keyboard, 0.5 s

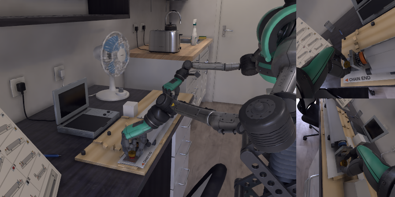R 120 467 1265, -7 100 -4, -81 -8 -58, 10, tips 15 29 124, 15 65 125, 6 43 68, -10 40 61, -21 40 55. L -55 467 770, -8 100 -1, 99 8 -7, 11, tips 17 -29 124, 15 -66 125, 7 -43 67, -10 -40 59, -21 -40 54. Base. Camera 511, 0 33 94, 100 0 0

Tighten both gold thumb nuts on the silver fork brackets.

R> a1 r2 s2 e37 j1 x10 middle 0 1 -3 ring 0 1 -3 little -1 1 -3 L> i1 e39 x11 thumb 0 -4 -2 index 0 4 -1 middle 0 -1 -3 ring 0 -1 -1 little 0 -1 -1
